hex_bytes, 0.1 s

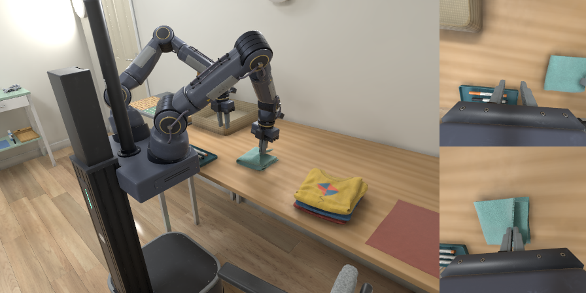R 136 578 1108, -11 99 11, 70 15 -70, 3. L -21 511 1270, 0 100 -1, 71 0 -71, 33. Base. Camera 1423, -4 44 90, 100 8 0

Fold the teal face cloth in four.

7FD81D801800800800FFF800800800800800800B3D800800800
